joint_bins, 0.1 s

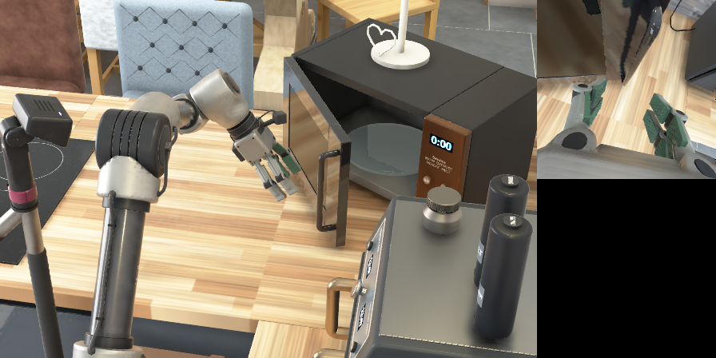R joints -91 31 87 -40 66 104, 455 560 178, 58 4 -81, 9 -100 1, 71. Camera 721 -1000 1249, -16 81 -56, 98 19 0

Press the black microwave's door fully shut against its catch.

128 128 128 128 128 128 162
